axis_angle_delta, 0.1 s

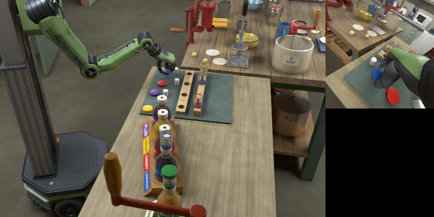R 596 -96 49, 1 17 -98, 100 -8 0, 25, tips 15 18 124, 15 72 125, 6 44 68, -10 41 60. Base. Camera 305 -1609 941, 14 79 -59, 98 -18 -1

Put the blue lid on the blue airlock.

position: -0.3 -5.0 2.3; rotation: -0.01 0.00 -1.00 8.5; gripper: 1.1; thumb: 0.2 1.6 -0.3; index: 0.2 -1.4 -0.3; middle: 0.0 0.0 -0.3; ring: 0.0 0.1 -0.2
base: 0.0 0.0 0.0
